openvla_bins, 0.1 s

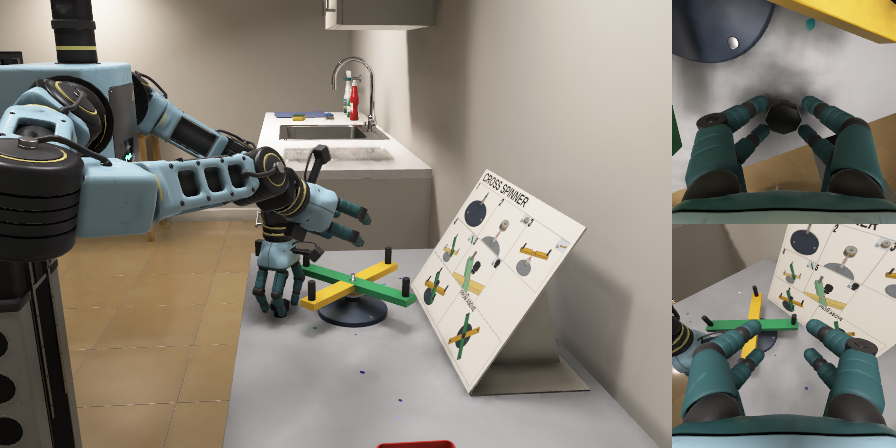R 14 4 934, 55 30 78, 77 19 -61, 46, tips 19 -31 131, 19 31 131, -19 31 131, -19 -31 131. L -110 154 1139, -1 96 29, -40 27 -88, 34, tips 19 26 131, 19 -24 131, -19 -25 131, -19 25 131. Base. Camera 502, 1 -96 -29

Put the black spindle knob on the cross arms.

128 128 128 128 128 128 105 128 128 128 128 128 128 128 128 128 128 128 128 128 128 128 128 128 128 88 128 128 128 128 129 128 128 128 128 128 128 128 128 128 128
